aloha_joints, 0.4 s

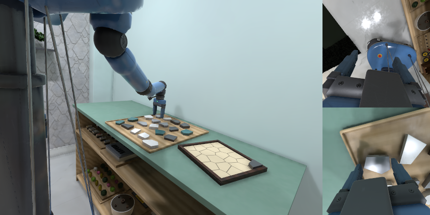R joints 22 54 40 0 -94 30, 666 -455 787, 0 0 -100, -79 -61 0, 77. L joints 2 -17 127 0 -111 -2, 321 225 706, 0 0 -100, 0 -100 0, 94. Torso joints 546. Base. Camera -563 -367 1133, 97 -8 -23, -6 -99 11
[0.041, -0.292, 2.224, 0.000, -1.932, -0.041, 1.00, 0.388, 0.936, 0.704, -0.002, -1.640, 0.521, 0.82, 0.546, 0.000, 0.000, 0.000]

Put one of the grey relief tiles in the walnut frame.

[0.041, -0.292, 2.224, 0.000, -1.932, -0.041, 1.00, 0.387, 0.936, 0.703, -0.002, -1.639, 0.521, 0.62, 0.546, 0.000, 0.000, 0.000]
